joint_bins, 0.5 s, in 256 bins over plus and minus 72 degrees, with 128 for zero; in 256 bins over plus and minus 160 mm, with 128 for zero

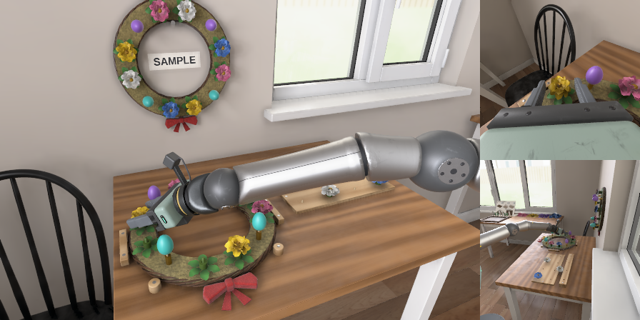R joints -18 75 8 33 -57 15 -127, 922 278 57, 87 14 -47, 16 -99 1, 57. Torso joints 409. Base. Camera 483 645 454, 42 -79 -45, -88 -47 0

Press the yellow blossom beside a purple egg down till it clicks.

129 122 129 133 128 129 127 133 128 128 128 128
